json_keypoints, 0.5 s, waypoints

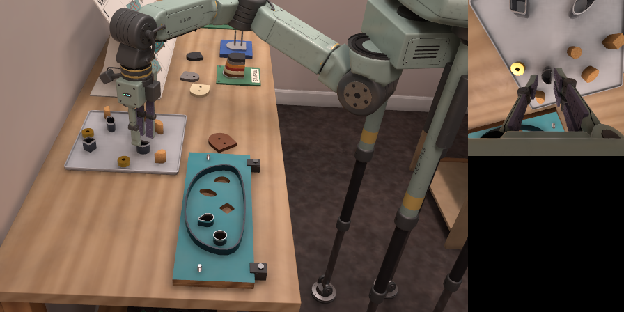R 757 19 56, 1 1 -100, -51 -86 -1, 29. Base. Camera 740 936 687, -17 -78 -60, -98 17 6
{"arm": {"points": [756.5, 18.3, 176.1, 769.6, 40.6, 56.3, 744.7, -1.8, 55.8]}, "base": [0.0, 0.0, 0.000]}

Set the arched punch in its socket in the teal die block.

{"arm": {"points": [756.4, 18.6, 156.9, 769.4, 41.0, 37.1, 744.5, -1.5, 36.6]}, "base": [-0.2, -0.1, 0.000]}
